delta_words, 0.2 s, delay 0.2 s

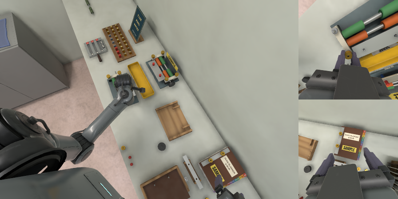R 337 700 -128, 38 82 43, 75 0 -66, 94. L -122 821 329, 0 100 0, 29 0 96, 22. Base. Head 42 69. Camera 902, 0 93 36, 100 0 0

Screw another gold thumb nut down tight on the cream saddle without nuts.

R right 0 L down 2 away 1 cw 51 close 22 B500500500
